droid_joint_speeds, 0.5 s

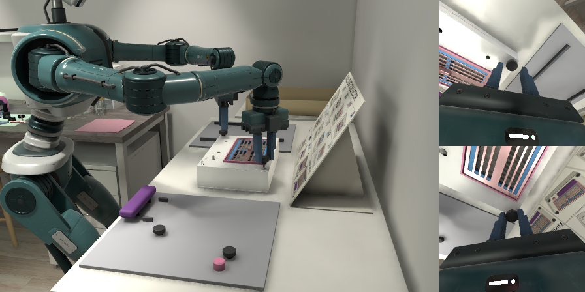R joints 83 42 -81 70 -96 92 -84, 565 -302 100, 0 1 -100, 93 36 0, 25. L joints 85 9 -86 76 -95 93 68, 494 -7 107, 0 0 -100, -2 100 0, 37. Torso joints 352. Base. Camera 356 -1273 462, 9 94 -32, 99 -10 -2

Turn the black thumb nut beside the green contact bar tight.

[-0.03, 0.00, -0.01, -0.01, -0.01, -0.03, -0.01, 1.00, -0.05, 0.01, -0.03, 0.01, -0.04, -0.06, 0.00, 1.00, 0.000, 0.000, 0.000, 0.000]
